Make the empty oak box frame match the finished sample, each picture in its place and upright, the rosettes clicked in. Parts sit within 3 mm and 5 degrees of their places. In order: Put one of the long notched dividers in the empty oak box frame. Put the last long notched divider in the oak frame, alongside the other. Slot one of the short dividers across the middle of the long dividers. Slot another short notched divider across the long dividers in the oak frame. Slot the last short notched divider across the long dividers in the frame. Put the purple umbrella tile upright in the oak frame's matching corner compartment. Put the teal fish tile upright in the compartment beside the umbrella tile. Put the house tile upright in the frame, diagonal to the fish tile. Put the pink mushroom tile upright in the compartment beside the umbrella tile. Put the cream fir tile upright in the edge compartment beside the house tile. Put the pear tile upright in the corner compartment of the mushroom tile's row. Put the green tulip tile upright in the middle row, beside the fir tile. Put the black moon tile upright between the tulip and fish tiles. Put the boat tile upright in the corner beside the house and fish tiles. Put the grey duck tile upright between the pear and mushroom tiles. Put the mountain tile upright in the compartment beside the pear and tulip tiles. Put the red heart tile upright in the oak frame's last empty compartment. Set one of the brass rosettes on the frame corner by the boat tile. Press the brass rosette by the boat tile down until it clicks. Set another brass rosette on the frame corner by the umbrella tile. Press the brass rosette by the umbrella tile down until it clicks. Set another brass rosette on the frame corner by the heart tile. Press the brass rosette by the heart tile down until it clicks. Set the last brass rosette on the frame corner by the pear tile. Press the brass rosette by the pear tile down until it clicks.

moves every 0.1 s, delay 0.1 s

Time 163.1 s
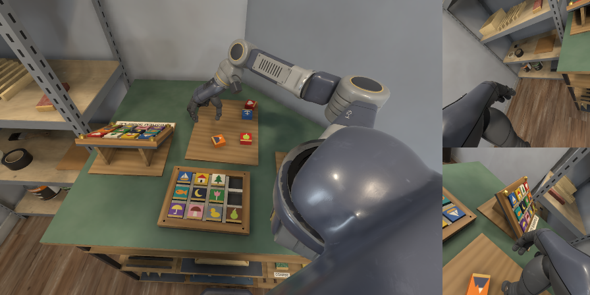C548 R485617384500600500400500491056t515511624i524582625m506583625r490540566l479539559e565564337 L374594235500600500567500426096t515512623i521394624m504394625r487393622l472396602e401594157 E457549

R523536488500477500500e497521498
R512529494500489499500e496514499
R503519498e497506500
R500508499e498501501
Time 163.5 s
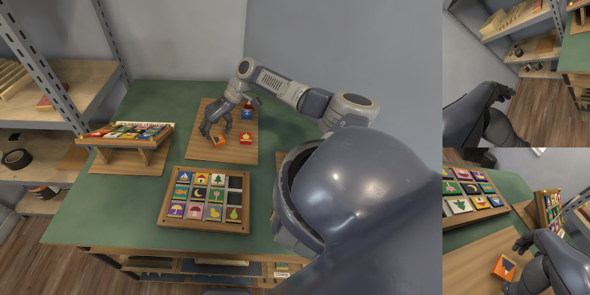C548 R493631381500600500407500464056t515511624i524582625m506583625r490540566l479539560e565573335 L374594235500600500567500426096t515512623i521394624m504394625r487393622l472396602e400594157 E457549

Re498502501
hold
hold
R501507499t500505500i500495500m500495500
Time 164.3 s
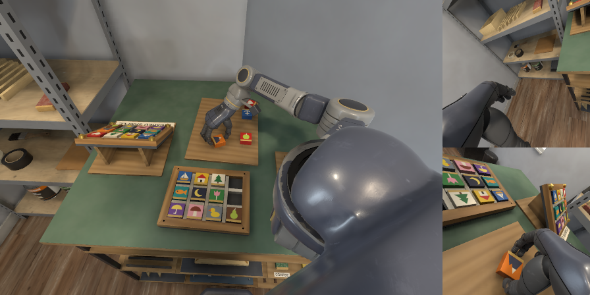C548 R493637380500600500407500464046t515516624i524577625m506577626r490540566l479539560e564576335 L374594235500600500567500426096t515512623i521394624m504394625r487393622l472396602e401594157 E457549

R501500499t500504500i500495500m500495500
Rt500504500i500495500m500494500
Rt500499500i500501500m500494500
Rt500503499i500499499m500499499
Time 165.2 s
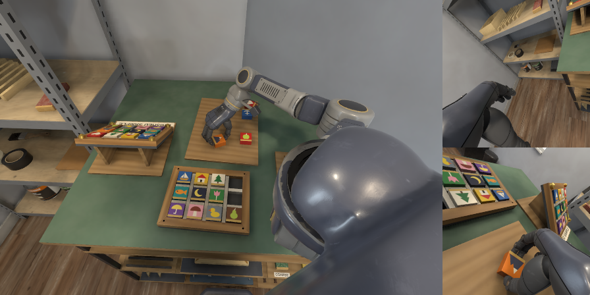C548 R493637380500600500407500464038t515519624i523572625m507572625r490540563l479539557e564577335 L374594235500600500567500426096t515512623i521394624m504394625r487393622l472396602e401594157 E457549

R500489499l501500498
R501479497i499494499r500500497l500500498e504488501
R503469487500494500500e508481500
R506466474500486500500t501512498r500501497l500500498
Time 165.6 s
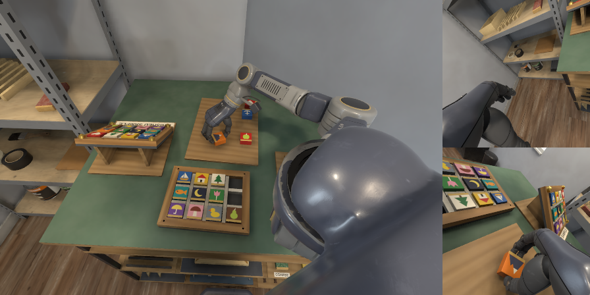C548 R493633380500600500407500464037t515519624i524571625m507572625r490540560l479539554e565574335 L374594235500600500567500426096t515512623i521394624m504394625r487393622l472396602e401594157 E457549

R510477457500477500500
R513492444500470500500r500501498l500501498e514498490
R513499438500467500500e513499490
R514500437499466500500e511500491
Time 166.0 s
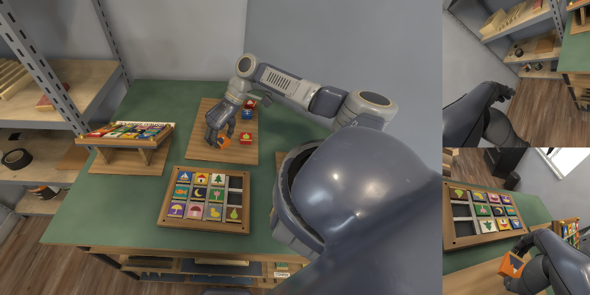C548 R497623363500600501423501436037t515519624i524571625m507572625r490541557l479540552e571570332 L374594235500600500567500426096t515512623i521394624m504394625r487393622l472396602e401594157 E457549

R514500438499466500500r499501499l500501499e508501493
R513501439499467500500e507500494
R513504443499470500500e504501496
R511507451499474500500e501504498
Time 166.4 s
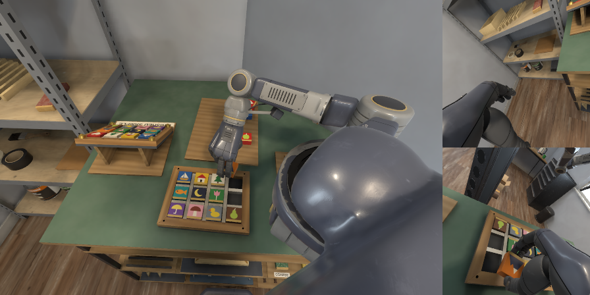C548 R502623336500600501464501407037t515519624i524571625m507572625r490542556l478541551e576569328 L374594235500600500567500426096t515512623i521394624m504394625r487393622l472396602e400594157 E457549

R507513469499483500500e498506500
R503517488e497508500
R501511497499499500500
R500503499
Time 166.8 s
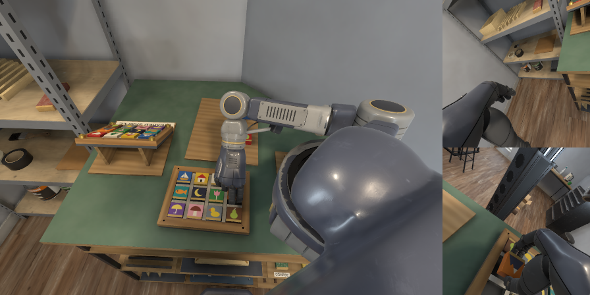C548 R505628322500600500490500401037t515519624i524571625m507572625r490542556l478541551e576572327 L374594235500600500567500426096t515512623i521394624m504394625r487393622l472396602e400594158 E457549

hold
hold
R501504499500500497500
R501508499500500495500
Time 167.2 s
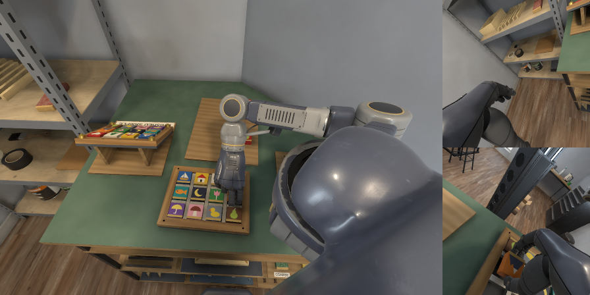C548 R505629322500600500490500401037t515519624i524571625m507572625r490542556l478541551e576572327 L374594235500600500567500426096t515512623i521394624m504394625r487393622l472396602e400594157 E457549

R500508499
R500507499500500499500t502512498m499494499r500501500
R501506499
R501504499
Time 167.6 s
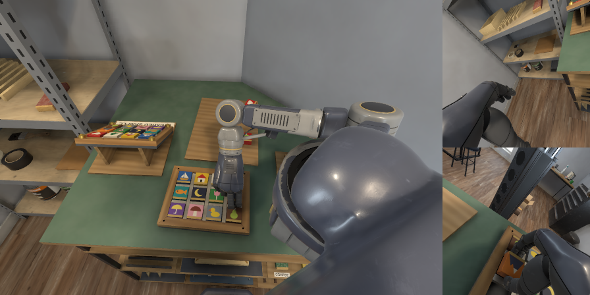C548 R505633321505600500490500401037t516519624i524572625m506572626r490542556l478541551e574573328 L374594235500600500567500426096t515512623i521394624m504394625r487393622l472396602e400594157 E457549

hold
hold
hold
Rt500506499i500497499m500497499
R500498499t499500500i500499500m500499500
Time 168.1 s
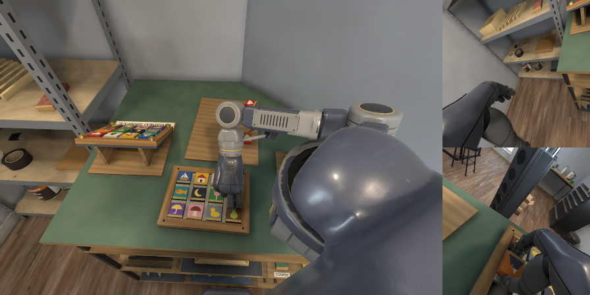C548 R505634321505600500490500401037t516519624i524572625m506571626r490543556l478541551e574574328 L374594235500600500567500426096t515512623i521394624m504394625r487393622l472396602e400594157 E457549

Rt500499500i500502500m500502500
R501498499t500498500i500503500m500503500
R501497500t500497500i500504500m500504500
R501494500t500493500i500508500m500509500r500499502l500499501
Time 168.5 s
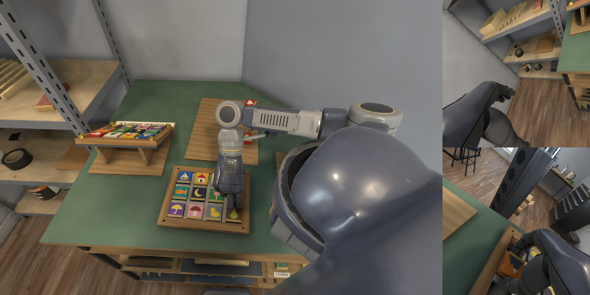C548 R505633321505600500490500401042t516517624i524574625m506574626r490543556l478541551e574574328 L374594235500600500567500426096t515512623i521394624m504394625r487393622l472396602e400594157 E457549

R501487500t500495500i500508500r500499504l501498505
R501480502500503500500l500499504
R503479514500514500500i500502500r500499506l500499503e510489494
R507482528500526500500r500499505l501499504e516490487
